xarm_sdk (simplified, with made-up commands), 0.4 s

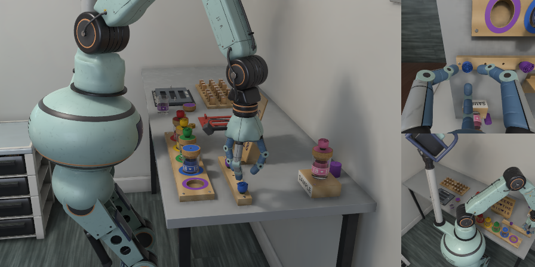R 316 -353 85, 0 0 -100, 50 86 0, 41, tips 0 -29 147, 24 14 147, -24 14 146. Base. Camera 37 -1360 594, 16 92 -37, 99 -17 1
arm.set_servo_cartesian([316.1, -352.7, 85.2, 179.9, -0.1, 149.7])
arm.set_gripper_position(245)
arm.move_thumb(0.0, -29.0, 146.8)
arm.move_index(24.3, 14.1, 146.5)
arm.move_middle(-24.5, 14.1, 146.2)
base.move(0.0, 0.0, 0.0)

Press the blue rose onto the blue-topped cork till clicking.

arm.set_servo_cartesian([316.6, -353.7, 81.2, 180.0, 0.4, 149.6])
arm.set_gripper_position(256)
arm.move_thumb(0.0, -29.5, 146.9)
arm.move_index(25.4, 14.3, 147.1)
arm.move_middle(-25.5, 14.8, 146.5)
base.move(-0.1, -0.1, 0.0)
